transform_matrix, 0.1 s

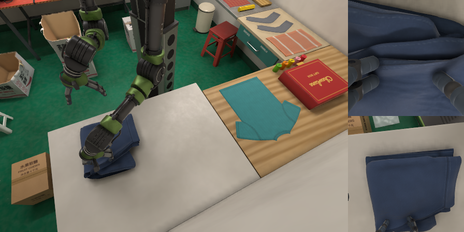R 395 62 258, 0 0 -100, -90 44 0, 126, tips 0 -75 146, 12 74 146, -12 74 146. L 542 247 64, 0 0 -100, 88 -48 0, 60, tips 0 39 145, 12 -38 147, -12 -38 147. Base. Camera 504 617 865, -41 -28 -87, -63 77 5
right matrix: -0.443 -0.896 0.003 0.395 -0.896 0.443 0.002 0.062 -0.003 -0.002 -1.000 0.258; gripper: 0.126; thumb: 0.000 -0.075 0.146; index: 0.012 0.074 0.146; middle: -0.012 0.074 0.146
left matrix: 0.483 0.875 0.004 0.542 0.875 -0.483 0.000 0.247 0.002 0.003 -1.000 0.064; gripper: 0.060; thumb: 0.000 0.039 0.145; index: 0.012 -0.038 0.147; middle: -0.012 -0.038 0.147
base: 0.000 0.000 0.000

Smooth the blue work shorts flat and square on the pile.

right matrix: -0.443 -0.896 0.003 0.395 -0.896 0.443 0.001 0.062 -0.002 -0.002 -1.000 0.257; index: 0.012 0.073 0.147; middle: -0.012 0.074 0.147
left matrix: 0.482 0.876 0.001 0.541 0.876 -0.482 0.001 0.247 0.001 0.000 -1.000 0.057
